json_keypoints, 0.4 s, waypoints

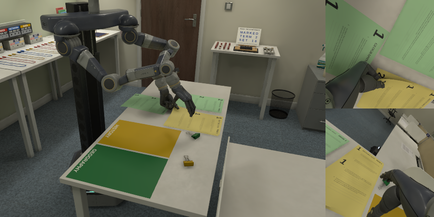R 626 79 867, -13 -5 -99, 92 37 -14, 96, tips 15 -12 123, 21 106 124, 4 106 125, -12 107 122, -28 104 102. L 499 202 786, 92 -1 -39, 39 0 92, 0, tips 15 -42 126, 16 -54 126, 6 -45 63, -10 -43 56, -22 -42 50. Base. Camera 1348 -913 1490, -58 68 -45, 75 66 3
{"right": {"points": [641.5, 84.5, 986.3, 572.5, 57.3, 875.6, 679.1, 100.0, 859.3], "thumb": [15.2, -12.3, 123.0], "index": [20.8, 105.7, 124.2], "middle": [3.6, 106.1, 125.2], "ring": [-12.2, 106.9, 121.9], "little": [-28.4, 104.3, 102.3]}, "left": {"points": [388.2, 203.8, 833.0, 502.6, 202.3, 795.5, 494.8, 202.4, 777.0], "thumb": [14.9, -41.8, 125.9], "index": [16.2, -53.6, 126.2], "middle": [6.4, -45.1, 63.1], "ring": [-10.1, -42.8, 55.5], "little": [-22.0, -41.7, 50.4]}, "base": [0.0, 0.0, 0.000]}

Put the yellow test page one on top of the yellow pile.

{"right": {"points": [641.6, 84.6, 986.3, 572.6, 57.3, 875.6, 679.2, 100.0, 859.4], "thumb": [15.1, -12.4, 123.1], "index": [20.9, 105.5, 124.5], "middle": [3.6, 105.9, 125.3], "little": [-28.3, 104.3, 102.4]}, "left": {"points": [387.1, 206.5, 833.3, 501.4, 203.1, 795.6, 493.6, 203.2, 777.2], "thumb": [15.9, -56.7, 121.9], "index": [18.0, -41.9, 122.5], "middle": [6.4, -45.0, 62.7], "ring": [-10.6, -42.2, 56.0], "little": [-21.4, -41.2, 50.7]}, "base": [0.1, -0.1, 0.000]}
